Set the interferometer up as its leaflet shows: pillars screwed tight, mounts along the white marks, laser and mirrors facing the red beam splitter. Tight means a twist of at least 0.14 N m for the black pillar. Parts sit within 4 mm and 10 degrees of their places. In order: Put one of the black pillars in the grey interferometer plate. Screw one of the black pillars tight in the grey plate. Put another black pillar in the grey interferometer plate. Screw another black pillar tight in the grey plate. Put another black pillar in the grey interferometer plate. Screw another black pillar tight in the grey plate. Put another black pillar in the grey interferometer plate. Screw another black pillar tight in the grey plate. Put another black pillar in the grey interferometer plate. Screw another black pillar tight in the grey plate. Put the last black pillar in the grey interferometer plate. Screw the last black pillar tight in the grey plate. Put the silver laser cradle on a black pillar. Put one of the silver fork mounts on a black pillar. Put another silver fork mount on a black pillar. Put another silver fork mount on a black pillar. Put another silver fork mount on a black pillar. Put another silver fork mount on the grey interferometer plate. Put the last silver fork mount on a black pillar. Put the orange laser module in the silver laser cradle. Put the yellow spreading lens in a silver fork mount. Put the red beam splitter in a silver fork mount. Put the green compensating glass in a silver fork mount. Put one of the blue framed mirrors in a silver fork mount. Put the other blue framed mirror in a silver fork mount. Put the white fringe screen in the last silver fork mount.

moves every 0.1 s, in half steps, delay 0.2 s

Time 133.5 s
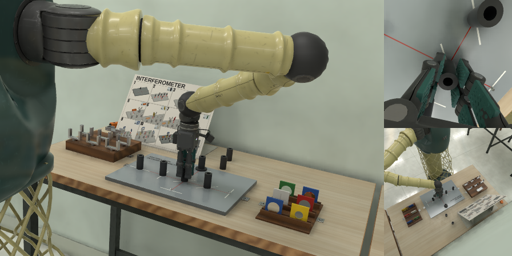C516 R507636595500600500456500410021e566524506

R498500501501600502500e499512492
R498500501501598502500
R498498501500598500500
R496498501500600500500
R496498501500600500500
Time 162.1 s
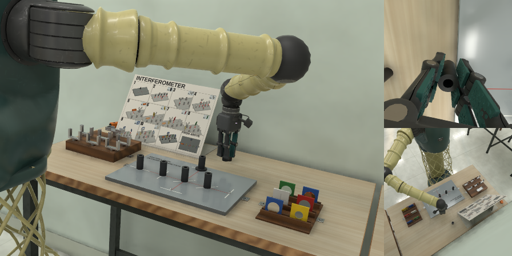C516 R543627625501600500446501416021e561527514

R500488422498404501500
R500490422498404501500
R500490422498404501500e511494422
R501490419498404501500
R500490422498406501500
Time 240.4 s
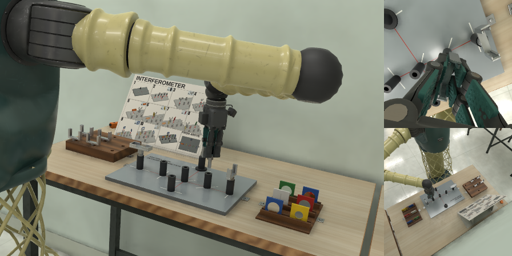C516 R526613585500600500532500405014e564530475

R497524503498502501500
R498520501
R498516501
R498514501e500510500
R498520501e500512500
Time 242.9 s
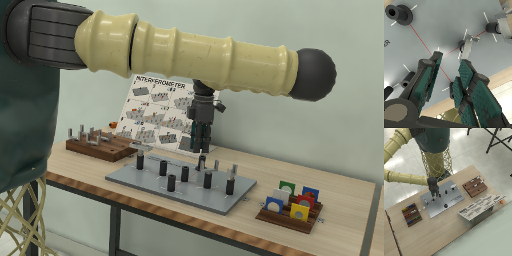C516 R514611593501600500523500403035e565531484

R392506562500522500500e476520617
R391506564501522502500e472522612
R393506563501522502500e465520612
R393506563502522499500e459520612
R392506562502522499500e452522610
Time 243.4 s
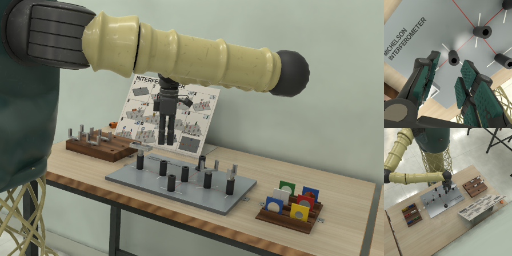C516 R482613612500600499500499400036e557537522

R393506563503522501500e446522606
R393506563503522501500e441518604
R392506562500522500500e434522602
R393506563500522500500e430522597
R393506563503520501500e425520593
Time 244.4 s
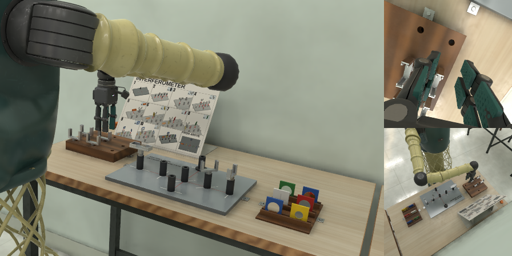C516 R425618647500600499459499409036e520548576

R475556513
R497558503503502501500
R504548501
R502530499
R500512500
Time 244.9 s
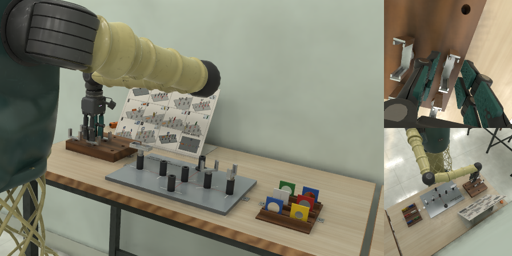C516 R417631652500600500454500411036e512556580

hold
hold
hold
hold
R499500498
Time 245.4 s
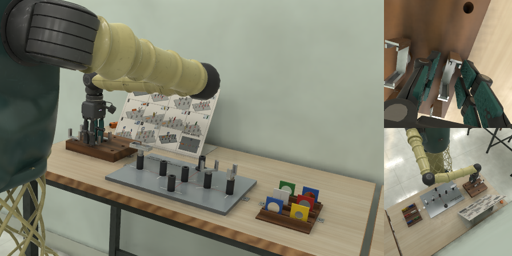C516 R417633652500600500455500411036e512556580

R501500497
hold
hold
hold
R498500501500500500487
R498500501500500500464
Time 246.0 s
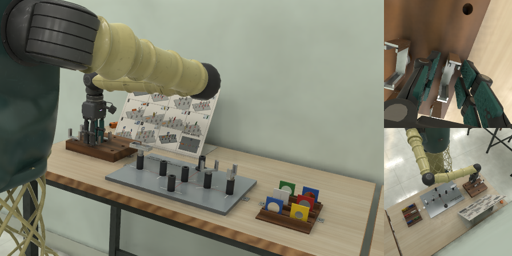C516 R418633651500600500455500411036e512556580

hold
hold
hold
R499496498
R499482498
R500462500e506486500
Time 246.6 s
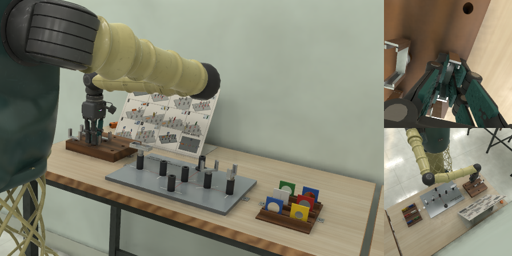C516 R417633652500600500455500411014e512556580

R502440499e506472504
R505424496e511462502
R516416484e523458494
R530418470e539456480
R552436450e557464458
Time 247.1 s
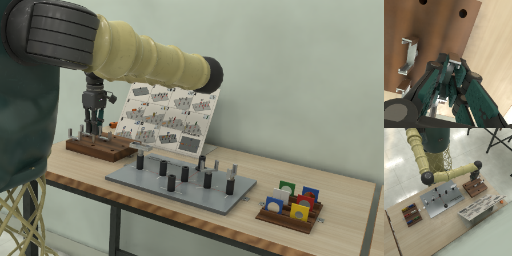C516 R418621651500600500455500411014e514550580

R571456432e572476439
R584478419e582486420
R590494413e580492410
R592500412e578494402
R591502410e572492398
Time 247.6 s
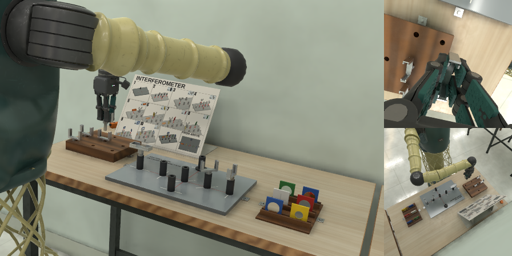C516 R436605634500600501455501411014e536542561

R591502410e567494391
R590500413e565492384
R590500413e559486379
R592502412e553484373
R592502412e546484367
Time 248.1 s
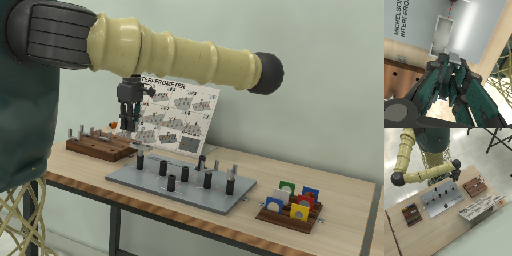C516 R460605609500600501455501411014e555539529

R590500413e538484363
R586502414e528484365
R582508420e521486367
R573516430e510494384
R560524443e503500406
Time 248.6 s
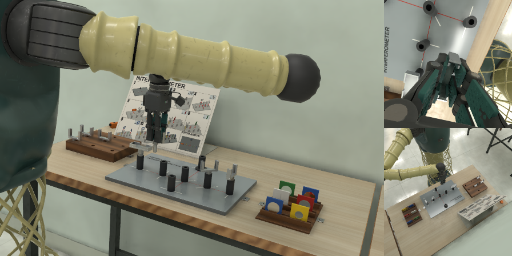C516 R485606585500600501455501411014e564535491

R536530464
R516530484
R505518496
hold
hold
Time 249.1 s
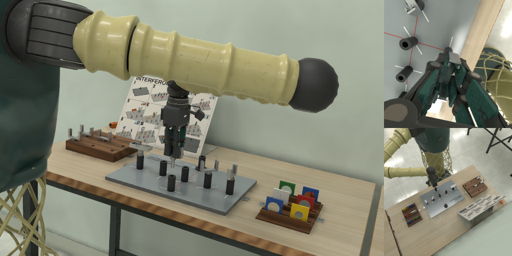C516 R496612574500600500455500411014e564535477

hold
hold
hold
R496500501
hold
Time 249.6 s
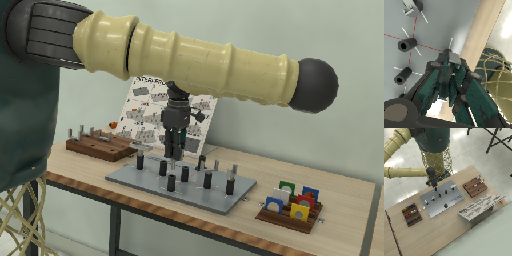C516 R496613574500600500455500411014e564536477

hold
hold
R499510503
R499522503
R500524500
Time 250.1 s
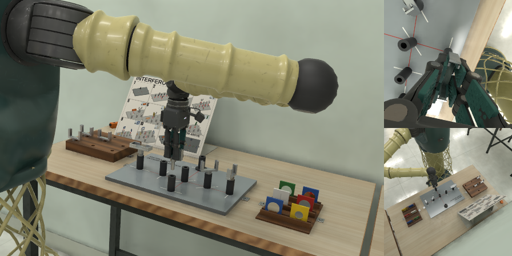C516 R496614574500600500455500411014e564536477

R500520500
R500516500
R500516500
R498520501
R498526501
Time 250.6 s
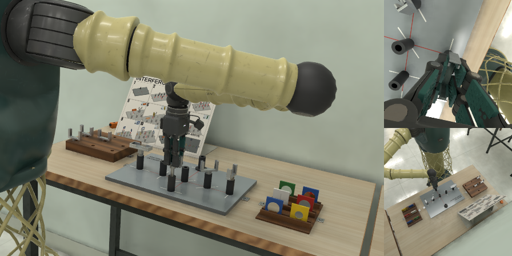C516 R496620574500600500455500411014e564538478

R498528501
R498526501
R498514501
hold
hold
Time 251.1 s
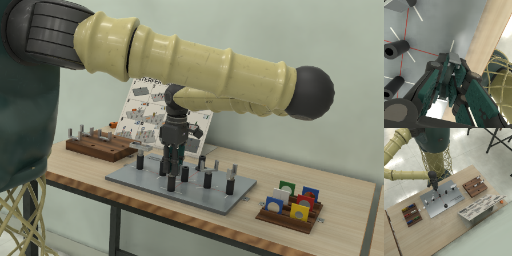C516 R496626574500600500455500411014e564540479

R499504503500498500515
R499502503500498500512
Re499508498
hold
hold
hold
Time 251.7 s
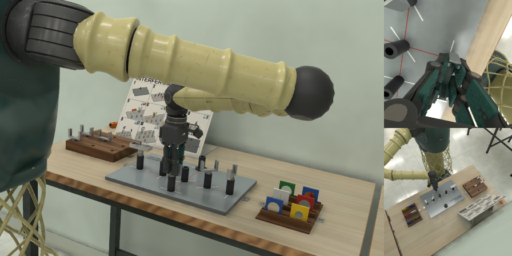C516 R496626574500600500455500411014e563541479

hold
hold
R499490498
R500472500
R498454501
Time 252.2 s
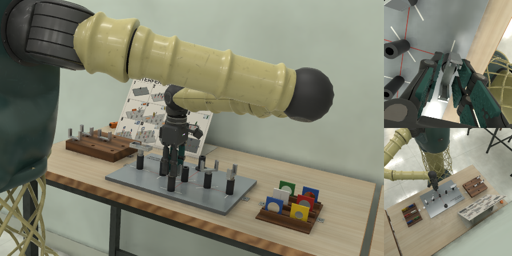C516 R496626574500600500455500410026e563541479

R495442504
R483446519
R465460546e496502567
R444478571497500499510e494512604
R431492588e486518628
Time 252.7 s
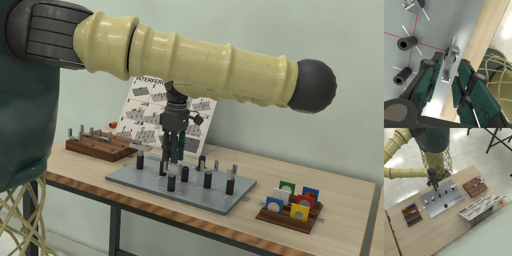C516 R494613577500600501455501411026e564537485

R426500596
R422504598
R420506598e461518630
R421508600e454524622
R421508600e445520621
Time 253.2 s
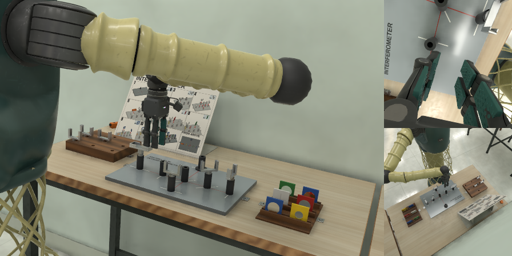C516 R475612602501600499455500411036e557541522

R420506598e443514614
R420506598e438514607
R423508600503502501500e432512603
R424508601e427512598
R424506601e423510593
